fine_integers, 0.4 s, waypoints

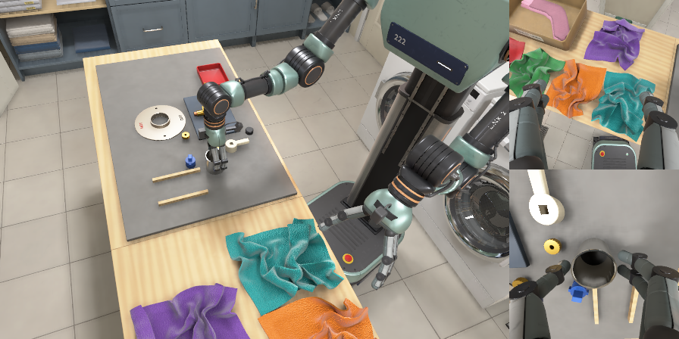R 584 -273 64, 0 0 -100, 30 95 0, 67, tips 0 -43 145, 12 41 146, -12 41 147. L 603 239 279, 58 0 -82, 0 -100 0, 126, tips 0 75 145, 12 -74 147, -12 -74 147. Base. Camera 994 346 933, -43 -46 -78, -78 62 7
58407,-27281,6388,4741,31037,-14,6673,0,-4255,14524,1151,4116,14642,-1152,4140,14655,60308,23902,27898,-29918,-4,-9544,12610,0,7514,14544,1151,-7409,14653,-1151,-7409,14653,0,0,0

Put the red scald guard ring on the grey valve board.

58313,-28280,11547,4745,31048,-3,6739,0,-4335,14523,1152,4201,14639,-1151,4226,14652,60284,23903,27903,-29908,2,-9540,12610,0,7516,14543,1151,-7410,14652,-1152,-7410,14652,-1,-7,2
